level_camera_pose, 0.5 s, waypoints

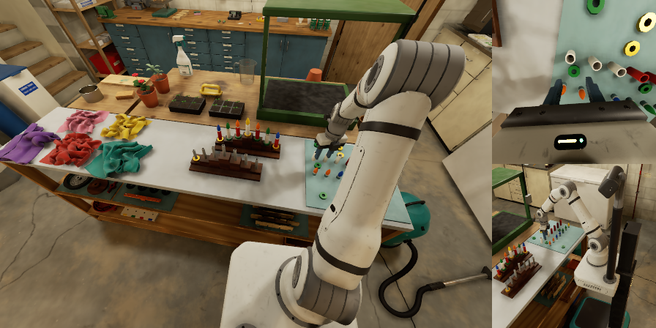R 345 619 537, 0 100 0, 99 0 16, 46. Base. Camera 707, 0 79 62, 100 0 0
R586655384500600500599500516046 B500500500

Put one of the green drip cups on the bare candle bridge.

R586671384
